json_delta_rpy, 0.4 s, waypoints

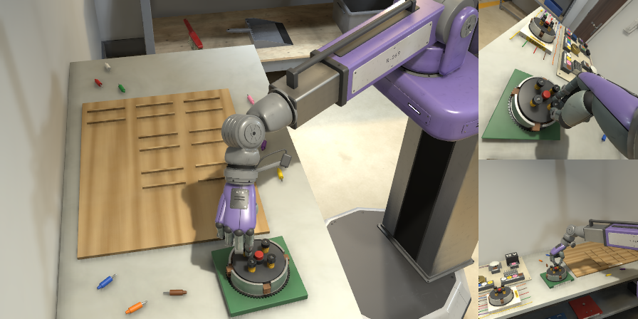R 659 245 944, 0 0 -100, 51 86 0, 7, tips 16 37 121, 23 63 123, 6 56 121, -8 31 76, -18 31 68. Base. Camera 997 916 1847, -32 -67 -67, -90 43 0

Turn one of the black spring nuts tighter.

{"arm": {"position": {"x": 0.0, "y": -0.2, "z": 0.6}, "grip": 0.00, "thumb": {"thumb_x": 4.3, "thumb_y": 31.5, "thumb_z": -18.2}, "index": {"index_x": -2.6, "index_y": -22.9, "index_z": -8.3}, "middle": {"middle_x": -0.5, "middle_y": -13.8, "middle_z": -7.2}, "ring": {"ring_x": 0.1, "ring_y": -1.6, "ring_z": -5.9}, "little": {"little_x": 2.0, "little_y": -1.6, "little_z": -6.7}}, "base": {"forward": -0.1, "left": 0.0, "turn_left": 0.0}}
